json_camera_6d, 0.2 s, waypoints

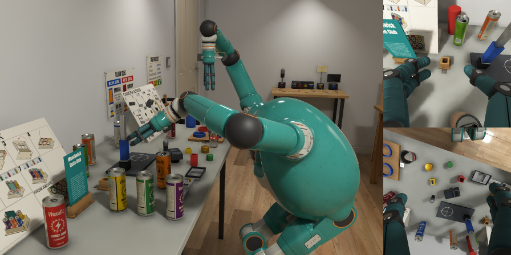R 70 -187 1422, 0 97 25, 9 25 -96, 126, tips 0 -75 146, 12 74 147, -12 74 147. L -194 35 1140, -80 51 32, 23 -23 95, 53, tips 0 36 146, 12 -34 146, -12 -34 147. Base. Camera 523, 0 -97 -25
{"right": {"position": [0.070, -0.187, 1.422], "rotation": [0.996, -0.023, 0.089, 0.092, 0.251, -0.964], "gripper": 0.126, "thumb": [0.000, -0.075, 0.146], "index": [0.012, 0.074, 0.147], "middle": [-0.012, 0.074, 0.147]}, "left": {"position": [-0.194, 0.035, 1.140], "rotation": [-0.552, -0.831, -0.069, 0.227, -0.229, 0.947], "gripper": 0.053, "thumb": [0.000, 0.036, 0.146], "index": [0.012, -0.034, 0.146], "middle": [-0.012, -0.034, 0.147]}, "base": [0.000, 0.000, 0.000]}

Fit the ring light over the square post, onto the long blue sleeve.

{"right": {"position": [0.070, -0.187, 1.422], "rotation": [0.996, -0.023, 0.089, 0.092, 0.251, -0.964], "gripper": 0.126, "thumb": [0.000, -0.075, 0.146], "index": [0.012, 0.074, 0.147], "middle": [-0.012, 0.074, 0.147]}, "left": {"position": [-0.193, 0.035, 1.141], "rotation": [-0.552, -0.831, -0.064, 0.235, -0.229, 0.945], "gripper": 0.054, "thumb": [0.000, 0.036, 0.145], "index": [0.012, -0.035, 0.147], "middle": [-0.012, -0.035, 0.147]}, "base": [0.010, 0.025, -0.001]}
